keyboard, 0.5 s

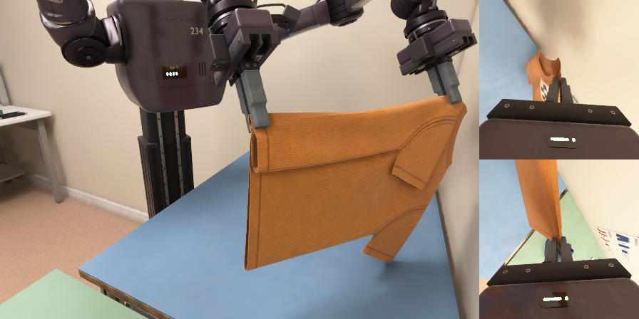R 22 92 364, 22 84 -49, 35 -54 -77, 6. L 376 93 525, 22 85 -48, 36 -53 -77, 4. Base. Camera 431, 0 37 93, 100 0 0

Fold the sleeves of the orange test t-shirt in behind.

R> d23 r16 s28 k1 q4 l1 L> d12 r15 s5 k1 q4 l1 x3
